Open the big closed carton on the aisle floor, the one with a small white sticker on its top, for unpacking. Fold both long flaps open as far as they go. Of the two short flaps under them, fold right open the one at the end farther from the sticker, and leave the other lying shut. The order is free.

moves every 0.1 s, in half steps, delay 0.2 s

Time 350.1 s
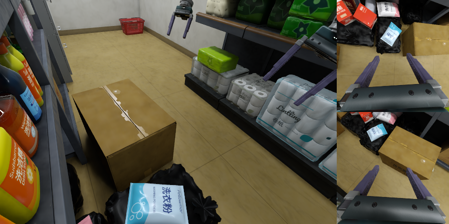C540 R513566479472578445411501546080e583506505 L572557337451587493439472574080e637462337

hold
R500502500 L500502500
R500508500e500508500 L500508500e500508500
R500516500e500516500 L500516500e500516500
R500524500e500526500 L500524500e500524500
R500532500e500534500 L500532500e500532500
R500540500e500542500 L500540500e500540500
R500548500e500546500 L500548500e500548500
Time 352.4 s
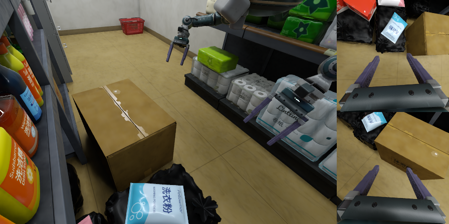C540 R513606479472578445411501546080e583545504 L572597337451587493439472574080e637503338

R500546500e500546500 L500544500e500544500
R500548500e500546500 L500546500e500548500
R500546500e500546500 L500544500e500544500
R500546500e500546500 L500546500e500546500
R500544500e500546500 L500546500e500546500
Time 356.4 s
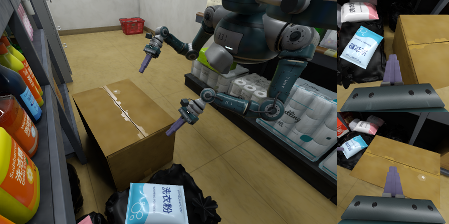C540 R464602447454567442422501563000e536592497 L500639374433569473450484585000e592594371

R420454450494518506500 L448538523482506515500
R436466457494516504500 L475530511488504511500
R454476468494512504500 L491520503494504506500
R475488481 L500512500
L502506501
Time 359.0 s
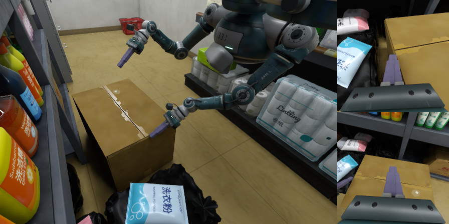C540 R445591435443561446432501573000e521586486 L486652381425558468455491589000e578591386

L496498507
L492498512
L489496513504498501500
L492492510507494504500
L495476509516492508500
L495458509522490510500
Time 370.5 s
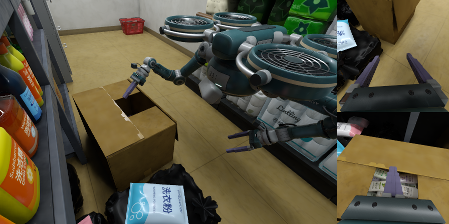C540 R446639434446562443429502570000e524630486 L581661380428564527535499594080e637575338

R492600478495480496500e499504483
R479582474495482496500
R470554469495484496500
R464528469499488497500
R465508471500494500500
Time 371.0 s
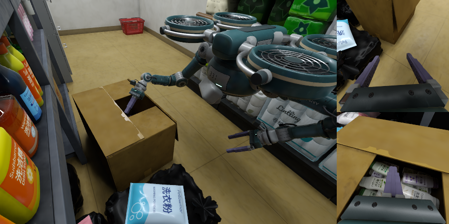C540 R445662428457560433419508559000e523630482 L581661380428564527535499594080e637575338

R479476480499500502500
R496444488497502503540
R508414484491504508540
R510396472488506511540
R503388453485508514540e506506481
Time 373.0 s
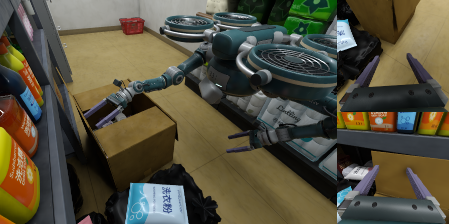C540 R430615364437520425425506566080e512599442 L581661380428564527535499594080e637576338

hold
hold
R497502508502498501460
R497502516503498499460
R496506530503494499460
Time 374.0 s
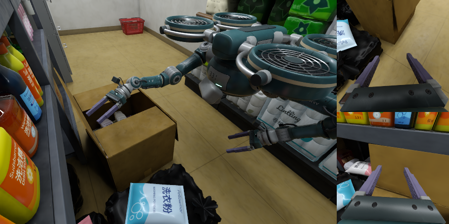C540 R429620377444527421419503559056e510610453 L581661380429564527535499594080e637575338

R525558601513476498460
R529564596513476498462
R533570589512476496500
R538574587512476496500
R542580582514476496500
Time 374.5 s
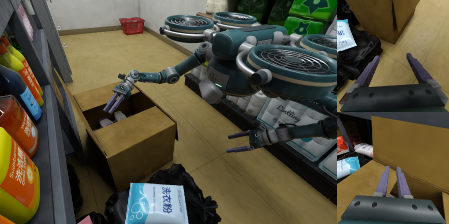C540 R436634402462537415409500541011e511618472 L581661380429564527535499594080e637575338

R547584575516474497500
R554588567516472495500
R557590557516472495500
R561590539518468496500
R561582519518466496500
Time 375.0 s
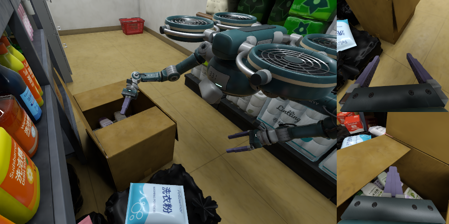C540 R448655420482549414402499520000e513620482 L581661380429564527535499594080e637576338

R551560498518470496500
R539538484516476497500
R531520470509484497500
R529504465
R518474477503498499500e517522506
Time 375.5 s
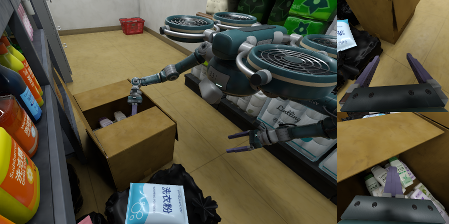C540 R459669420503560420400501497000e510618478 L581661380428564527535499594080e637576338

R511444491502498501500
R503412497
R505392491500496500500
R514386477
R525388464500496500500
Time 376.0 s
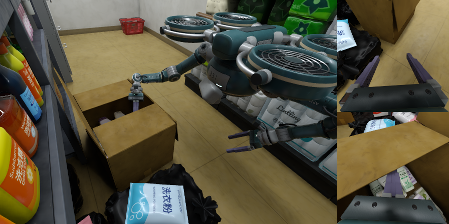C540 R463654416504561421400501495000e512620482 L581661380428564527535499594080e637576338

R539400448498496499500e491492484
R550412434498494499500e493494470
R560432421e496498461
R565452412500494500500e498500455
R569476407500494500500e505506449
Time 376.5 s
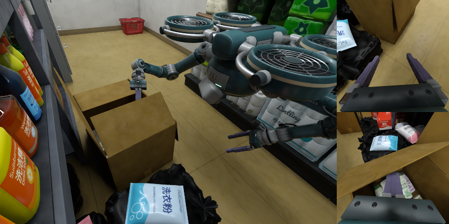C540 R472630403507561421400500492000e510618478 L581661380428564527535499594080e637575338

R572498406500494500500e512512445
R571526410500494500500
R564554416500492500500
R550580434
R539594452
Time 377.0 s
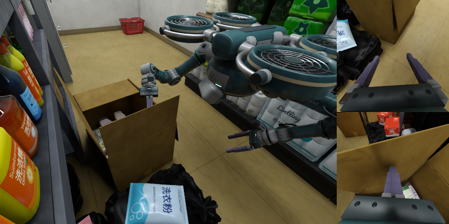C540 R489632381511562422401500486000e514621466 L581661380428564527535500594080e637576338

R527584469
R520562479
R508532488
R502512494
hold
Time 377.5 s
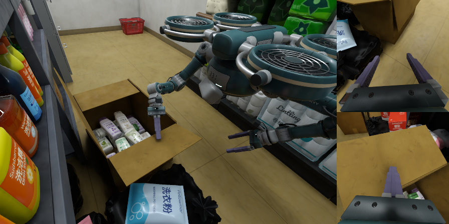C540 R496649373512562422401500485000e520627463 L581661380429564527535499594080e637576338

hold
hold
R501474504500500500540
R499446508500500500540e489488496
R497418516500500500540e480480497
R495406521500500500540e473474499
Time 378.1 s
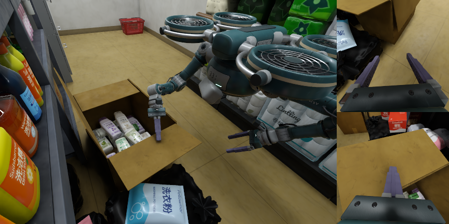C540 R496646373512561422401500485000e519626463 L581661380429564527535499594080e637575338

R495412528500500500540e472474503
R495430528500500500540
R497450522500500500540
R499466516501498498540
R501482509501498498540
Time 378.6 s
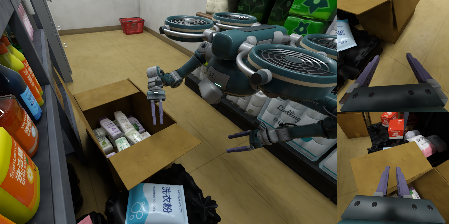C540 R495627379511562422401500486027e513620464 L581661380428564527535499594080e637576338

R499492504500500500539
hold
hold
hold
hold
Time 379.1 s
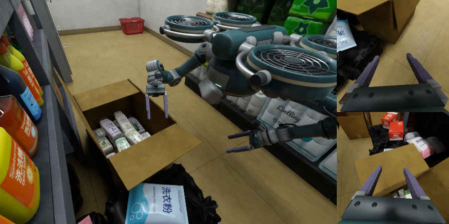C540 R495623380511562422401500485072e512619464 L581661380428564527535499594080e637576338

hold
hold
hold
hold
hold
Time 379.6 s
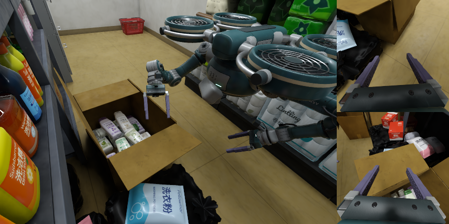C540 R495623380512562422401500485080e512619464 L581661380428564527535499594080e637576338

hold
hold
hold
hold
hold
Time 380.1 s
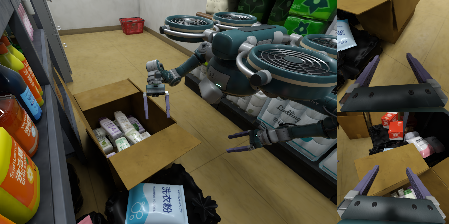C540 R495623380512562422401500485080e512619464 L581661380428564527535499594080e637576338

done
